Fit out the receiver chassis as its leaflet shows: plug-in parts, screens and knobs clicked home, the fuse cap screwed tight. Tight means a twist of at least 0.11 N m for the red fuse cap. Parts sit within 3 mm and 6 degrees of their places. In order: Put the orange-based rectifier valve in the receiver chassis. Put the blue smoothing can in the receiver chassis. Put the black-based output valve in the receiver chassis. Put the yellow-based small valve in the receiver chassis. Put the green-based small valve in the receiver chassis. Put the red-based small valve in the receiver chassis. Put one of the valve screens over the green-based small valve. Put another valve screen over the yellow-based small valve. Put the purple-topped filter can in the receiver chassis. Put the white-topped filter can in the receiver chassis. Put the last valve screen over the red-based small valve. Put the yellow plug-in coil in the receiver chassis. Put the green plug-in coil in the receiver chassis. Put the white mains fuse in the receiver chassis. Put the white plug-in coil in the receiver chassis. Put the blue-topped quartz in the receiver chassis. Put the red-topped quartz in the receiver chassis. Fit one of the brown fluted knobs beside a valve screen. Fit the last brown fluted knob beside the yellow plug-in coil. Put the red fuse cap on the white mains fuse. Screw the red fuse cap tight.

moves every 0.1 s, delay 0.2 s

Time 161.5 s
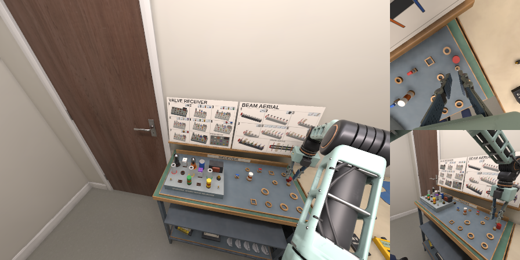C533 R638659368499600500590500457021e589551307

hold
R500500500
hold
R499501500
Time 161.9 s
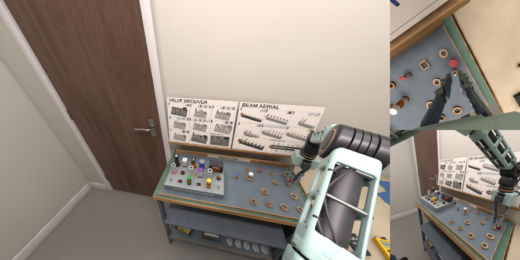C533 R638661368500600500590500457021e589551308

R500505500
R500509500500500500491
R500510500
R500508500
hold
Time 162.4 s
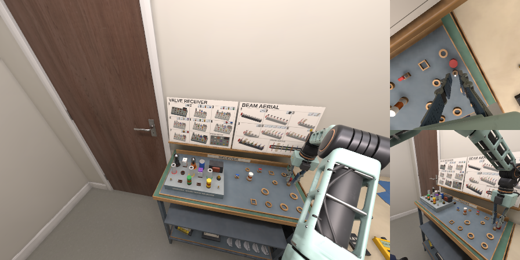C533 R638664368500600500590500457014e590553308

hold
R500499500500500500488
hold
hold
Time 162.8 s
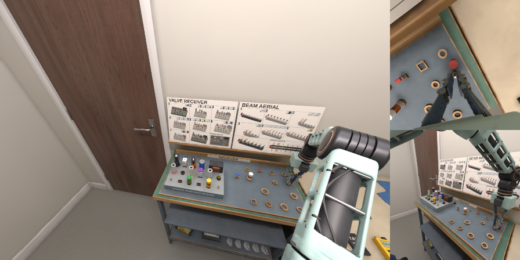C533 R638665368500600500590500457011e590553309

hold
hold
hold
hold
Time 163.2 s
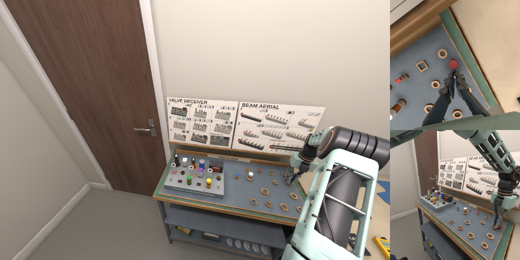C533 R638665368500600500590500457005e590553309

hold
R499494500
R498487500
R489480501
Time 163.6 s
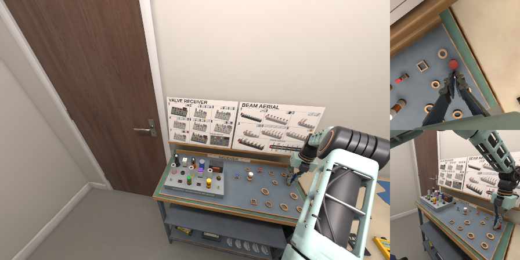C533 R638664368500600500590500457005e590553308

R478477501
R464478502
R454483501
R448488501
